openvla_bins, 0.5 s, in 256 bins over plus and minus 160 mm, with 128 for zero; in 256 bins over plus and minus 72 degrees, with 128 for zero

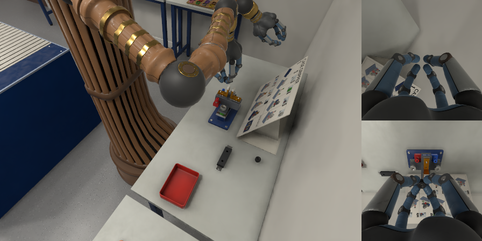R 201 -189 931, 15 69 71, 95 -29 7, 19, tips 0 -19 178, 19 0 178, 0 19 178, -19 0 178. L 532 -438 1136, 79 44 42, 32 -89 34, 19, tips 0 19 179, 20 0 179, 0 -19 179, -19 0 179. Base. Camera 845, 0 -63 -78

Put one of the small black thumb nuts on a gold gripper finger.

124 149 179 128 128 128 5 128 128 128 128 128 128 128 128 128 128 128 128 128 128 128 128 128 128 25 128 128 128 128 128 128 128 128 128 128 128 128 128 128 128
